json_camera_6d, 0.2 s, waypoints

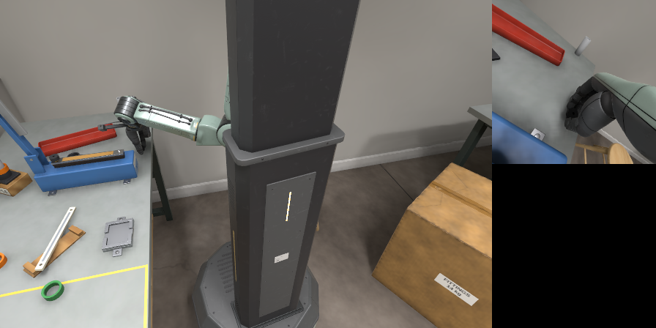R -416 -67 1148, 1 76 65, -25 -62 74, 20, tips 19 35 149, 31 73 151, 8 75 150, -14 52 67. Base. Camera 1508, 0 -76 -65
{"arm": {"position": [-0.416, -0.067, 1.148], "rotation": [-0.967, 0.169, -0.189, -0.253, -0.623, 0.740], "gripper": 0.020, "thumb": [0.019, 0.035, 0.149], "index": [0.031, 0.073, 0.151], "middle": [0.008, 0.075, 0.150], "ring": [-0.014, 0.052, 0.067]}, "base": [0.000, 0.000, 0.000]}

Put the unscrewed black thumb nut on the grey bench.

{"arm": {"position": [-0.415, -0.067, 1.148], "rotation": [-0.963, 0.179, -0.202, -0.270, -0.620, 0.737], "gripper": 0.020, "thumb": [0.019, 0.035, 0.148], "index": [0.031, 0.074, 0.150], "middle": [0.008, 0.076, 0.150], "ring": [-0.014, 0.052, 0.067]}, "base": [0.000, 0.000, 0.000]}
